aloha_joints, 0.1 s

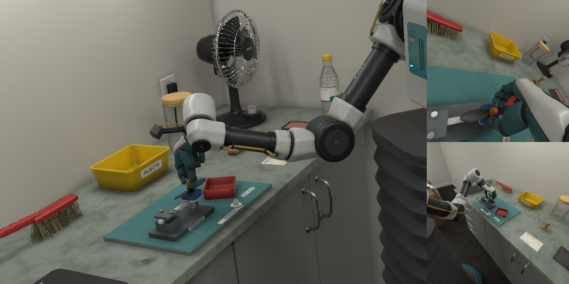R joints 35 -5 74 -40 -99 71, 549 -294 106, 1 1 -100, 20 -98 -1, 24, tips 15 27 124, 24 66 125, 6 67 125, -10 41 66, -21 39 60. Torso joints 456. Base. Camera 709 1344 742, -13 -94 -31, -97 18 -14
[0.619, -0.082, 1.288, -0.706, -1.731, 1.240, 0.25, 0.015, 0.027, 0.124, 0.024, 0.066, 0.125, 0.006, 0.067, 0.125, -0.010, 0.041, 0.066, -0.021, 0.039, 0.060, 0.456, 0.000, 0.000, 0.000]

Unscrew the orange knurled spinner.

[0.771, -0.084, 1.009, -0.720, -1.907, 1.662, 0.25, 0.015, 0.028, 0.125, 0.023, 0.066, 0.125, 0.006, 0.067, 0.125, -0.010, 0.041, 0.066, -0.021, 0.039, 0.060, 0.456, 0.000, 0.000, 0.000]
